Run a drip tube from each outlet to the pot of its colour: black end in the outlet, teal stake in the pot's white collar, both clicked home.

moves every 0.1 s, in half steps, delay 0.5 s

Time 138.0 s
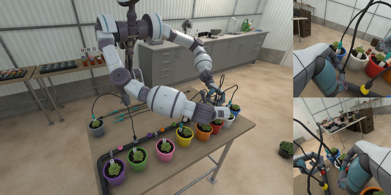C532 R595625403516563576597503477000t526544633i528572635m509556579e464578421 L618641444462568438416503555001t525457633i527429635m508444579e624571601

hold
R502524500 L497516496
R500516500 L497510496
R500512500 L499506496
hold
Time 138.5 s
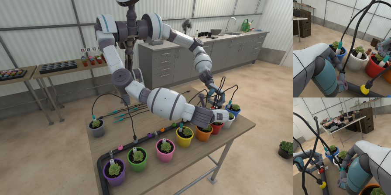C532 R595630403517563576597502477000t526543633i528572635m509556579e466581423 L618642444462568437416504555001t525457633i527429635m508444579e624572601

hold
R502510500 L498504498t502481489i504518489
R502508500 L500502498t501494497i501506497
R500506500 L500502498t500501500i501500500
R500504502 L500498498i500499500
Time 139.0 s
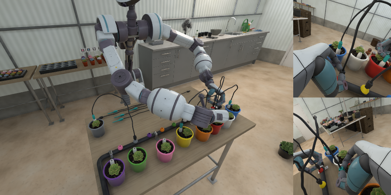C532 R595630403516563576597503477000t527543633i528572635m509556579e465581423 L618642444462568438416503555001t525457633i527429635m508444579e624572601

L500488498t501501500e506486497
L500478498t501501500i500499500
L502472498t501503500i500497500
L500474500t500507500i499492500m500501505
L502484500t499504500i499494500m500500507
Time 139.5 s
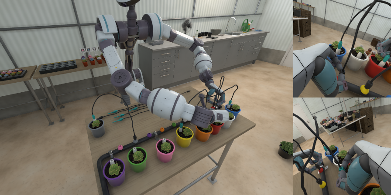C532 R595630403516563576597503477000t527543633i528572635m509556579e465581423 L618642444462568438416503555002t524458633i527428635m508444579e624572601

Lm500500507
Lt499499500m500500507
L500502500m500501506
Lm500501505
L500502498t500496500i500504500m500501503
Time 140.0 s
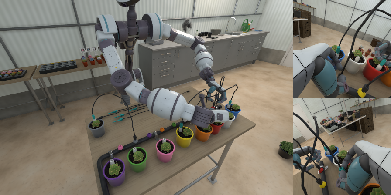C532 R595630403516563576597503477000t526543633i528572635m509556579e465581422 L618636443462568438416503555010t525464634i527422636m508444582e626568601

L497504494t500495500i500505500
L497506492502500500500i500505500m500500501
L497506494t500497500i501505500
L500506498t500498500i501505500
Lt500497500i501505500
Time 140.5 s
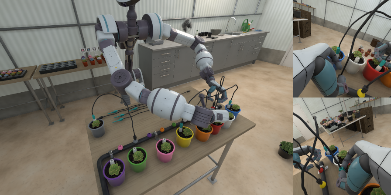C532 R595630403516563576597503477000t526543633i528572635m509556579e465581423 L618635443462568438416503555010t524463634i526420636m508445592e626567601

L502506502t500496500i500505500
L502506502t500496500i500505500
L502512502t500496500i501505500
L500518500t499496500i501505499
L500524500t499499499i500501499
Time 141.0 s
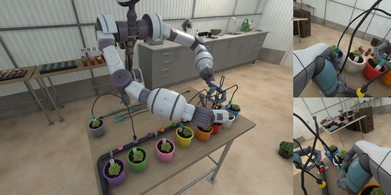C532 R595630403516563576597503477000t526543633i528572635m509556579e465581423 L617636442462569438416503555000t524458634i527429636m508446593e626568600

R502504500 L502528500t499496498i500504498m500500499
L504532499i501505498m500500498
L502534500t498495498i501505498m500500497
L502536500i501505498m500500497
L502532500t498494499
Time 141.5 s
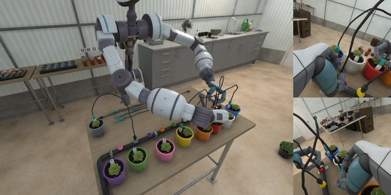C532 R595630404516563576597503477000t526543633i528572635m509556579e465581423 L617637442462569438416503555000t526455634i528433636m508446593e625569600

L502534498t498493499i501506498m500500498
hold
L502524500t498492499i501507498
L502508502m500500499
L502500502t498491498i501508497
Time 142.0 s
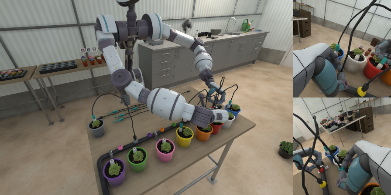C532 R594630404516563576597503477000t526543633i528572635m509556579e465581423 L617639442462569438416503555000t527455632i528434634m508445589e625570600

Lm500500499
Lt499490496i501510495m500500499
Lt498493497i500508496
Lt498496498i500505498
Lt498497499i500504499m500500501
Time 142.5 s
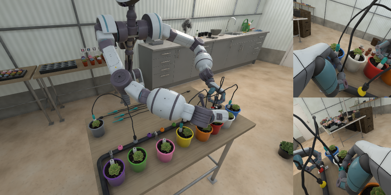C532 R594630403516563576597503477000t526543633i528572635m509556579e465581423 L617638443462569439416503555000t527455632i529434635m508445588e625570600

Lt498496498i500505498
Lt498496499i500504498m500500502
hold
Lt499495498i501505498
Li501506497
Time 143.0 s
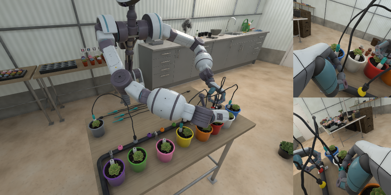C532 R595630403516563576597503477000t526543633i528572635m509556579e465581422 L617638443462569438416503555000t526455633i528434635m509445587e625570600

Rt501520489i503481488
Rt500507497i501493497 L502504500t498498498i500501498m500500501
R502500502t500499500i499500500 L502502500t498505500i499492500m500500502
Ri499501500 Lt498509500i498486500m500500503
Rt500499500i500501500 Lt498510501i498487500m500500503
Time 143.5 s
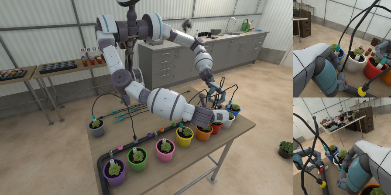C532 R595630403516563576597503477000t526543633i528572635m509556579e465581423 L617638443462569438416503555000t526455633i528433636m509445588e625570601

R500500500t500499500i500501500 L500502500t498509501
R500500500t500497500i500503500 Lt500503500
Rt500493501i499508500m500499504 Lm500500501
Rt499493500i499508499m500500507 Lt500499500
Rt499497500i499505500m500500507
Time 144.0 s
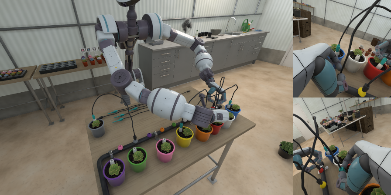C532 R595630403516563576597503477002t526541633i527573635m509556579e465581422 L617638443462569438416503555006t525461633i526423635m509446591e625569600

Rt498500500m500500507
R498490488498502502500t499499500i499502500m500499506 L503494504
R492468467495504505500m500499506 L508484513t501496499i501504499m500500498
R484438454491506508500e480450467 L512470524503500495500t500499500i500501500m499500500
R475414458489506510500e462440458 L512464533507502493500t500497499i500503499m500500499
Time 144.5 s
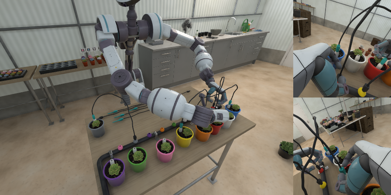C532 R595630403516563576597503477013t526535633i527581635m509555584e465581422 L617638443462569438416503555013t524465633i526418635m509446593e625569600

R468398467491504508500e454438457 L502466536510504488500t501492497i501508497m500500497
R465392471495502505500e453444463 L490476536514506486500t500501500i500501500m500500501
R463392476e458446467 L478486536515506483500i500497502m500500502
R463392476e461448472 L474490537517506483500i499495502
R462390478498500502500e459448474 L470492538518506485500t500502501
